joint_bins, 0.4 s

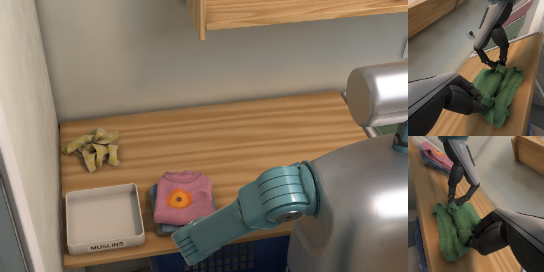R joints 28 39 -62 141 7 -78 46, 340 -66 52, 14 9 -99, 85 51 16, 0, tips 17 40 124, 22 55 126, 4 55 125. L joints 28 36 -62 140 7 -80 45, 343 57 53, 13 -8 -99, -85 51 -15, 0, tips 16 -39 126, 24 -56 126, 6 -52 127. Torso joints 329. Base. Camera -736 576 1234, 75 -16 -64, -20 -98 1

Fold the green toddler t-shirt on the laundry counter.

145 126 128 121 168 126 106 79 125 93 140 129 156 136 128 149 133 144 126 128 120 168 126 106 78 125 169 140 129 101 136 127 103 132 128 128 128 128
